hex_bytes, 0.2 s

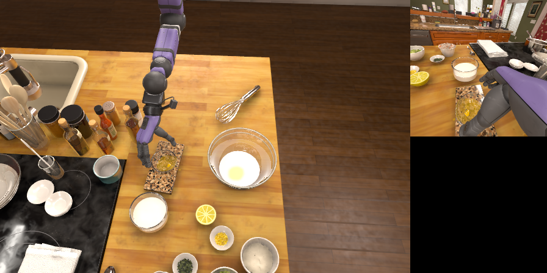R -154 837 478, 38 86 -35, -68 -1 -74, 93, tips 15 -10 122, 21 104 119, 4 105 123, -13 106 120, -28 101 98. Camera 933, 0 84 55, 100 1 0

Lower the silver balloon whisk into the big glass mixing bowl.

829807740800800800000800800800800800800800800800800800800800800800
